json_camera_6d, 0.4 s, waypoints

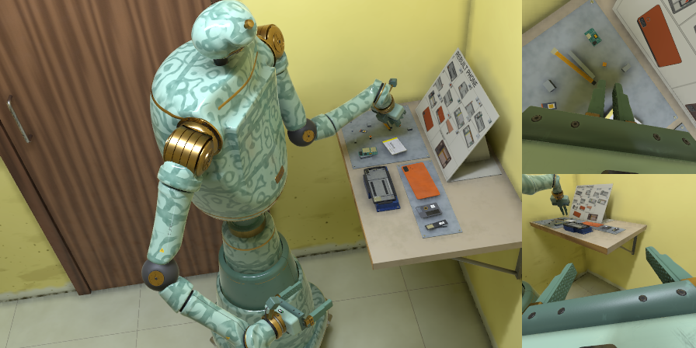R 138 324 1659, 76 -46 45, 60 26 -76, 110. L 471 -183 2185, 44 38 81, 71 41 -58, 13. Base. Camera 2285, -14 -72 -68
{"right": {"position": [0.138, 0.324, 1.659], "rotation": [-0.236, -0.848, -0.475, 0.603, 0.256, -0.756], "gripper": 0.110}, "left": {"position": [0.471, -0.183, 2.185], "rotation": [0.558, -0.825, 0.090, 0.705, 0.414, -0.576], "gripper": 0.013}, "base": [0.000, 0.000, 0.000]}

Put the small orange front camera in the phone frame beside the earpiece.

{"right": {"position": [0.137, 0.324, 1.659], "rotation": [-0.237, -0.848, -0.475, 0.603, 0.255, -0.756], "gripper": 0.110}, "left": {"position": [0.496, -0.195, 2.228], "rotation": [0.387, -0.920, -0.066, 0.761, 0.359, -0.540], "gripper": 0.013}, "base": [0.000, 0.000, -0.001]}
